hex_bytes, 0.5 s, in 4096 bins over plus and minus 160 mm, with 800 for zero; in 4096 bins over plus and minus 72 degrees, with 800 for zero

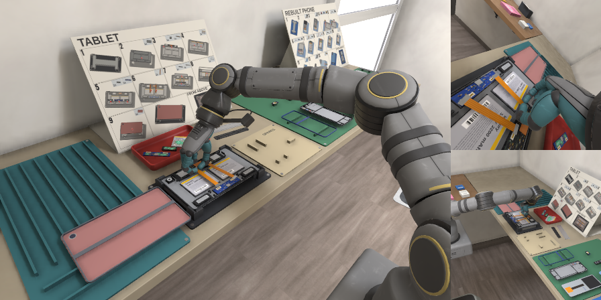R -50 426 525, 3 100 -3, -73 0 -69, 0, tips 15 30 90, 16 46 91, 6 37 57. Base. Camera 1303, 2 57 82, 100 -4 0

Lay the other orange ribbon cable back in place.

8027F9824808806801FFF7F87DA8007F981D8028018027FC800800800
